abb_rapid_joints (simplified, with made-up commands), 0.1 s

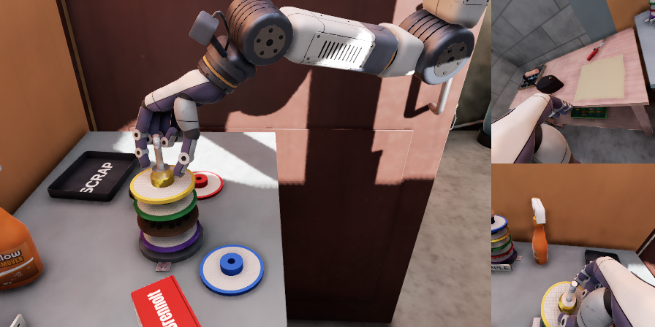R joints -2 13 10 104 -3 -63 60, 530 -379 143, 36 23 -90, 55 -83 0, 26, tips 15 19 124, 15 76 125, 6 43 74, -10 40 66, -21 39 59. L joints 3 24 -16 125 10 -86 26, 466 208 216, 0 0 -100, -100 0 0, 96, tips 15 12 123, 21 -106 124, 4 -106 125, -13 -107 122, -28 -104 102. Torso joints 894. Base. Camera 663 61 410, -45 -73 -52, -85 53 -1
T_ROB_R: MoveAbsJ [-1.8,12.6,10.2,104.0,-2.7,-62.9,60.2], v10, fine, tool0;
T_ROB_R: g_MoveTo 25.8;
T_ROB_R: Set_thumb [15.2,18.7,124.3];
T_ROB_R: Set_index [14.9,75.6,125.0];
T_ROB_R: Set_middle [6.2,43.4,74.4];
T_ROB_R: Set_ring [-9.8,40.2,66.4];
T_ROB_R: Set_little [-21.3,39.1,59.2];
T_ROB_L: MoveAbsJ [3.1,24.5,-15.9,125.3,10.3,-85.5,26.4], v10, fine, tool0;
T_ROB_L: g_MoveTo 96.0;
T_ROB_L: Set_thumb [15.0,12.0,123.1];
T_ROB_L: Set_index [21.1,-105.6,124.2];
T_ROB_L: Set_middle [4.0,-106.2,125.3];
T_ROB_L: Set_ring [-12.6,-106.9,121.5];
T_ROB_L: Set_little [-28.2,-104.4,102.2];
Set_torso [893.5];
Set_base [0.0,0.0,0.0];

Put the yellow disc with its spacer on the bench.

T_ROB_R: MoveAbsJ [-2.2,12.4,10.0,102.2,-2.7,-60.5,60.1], v100, fine, tool0;
T_ROB_R: g_MoveTo 18.0;
T_ROB_R: Set_thumb [15.2,27.7,123.3];
T_ROB_R: Set_index [15.9,67.6,124.0];
T_ROB_R: Set_middle [6.2,43.4,73.6];
T_ROB_R: Set_ring [-9.8,40.2,65.4];
T_ROB_R: Set_little [-21.0,39.2,58.9];
